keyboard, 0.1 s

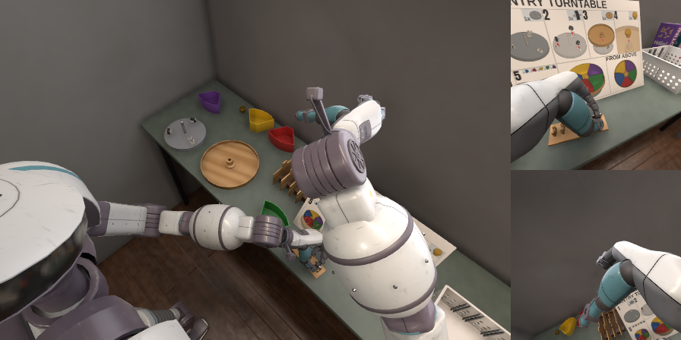R 165 438 463, -21 54 82, 97 -1 25, 119, tips 21 -14 152, 30 130 154, 6 130 154. L 199 973 297, 31 85 -42, -80 0 -60, 10, tips 21 -36 153, 23 -78 155, 9 -55 88. Base. Camera 1024, -1 82 57, 100 1 0

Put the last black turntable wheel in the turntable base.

L> a12 r10 w14 i1 x10 middle 0 0 -1
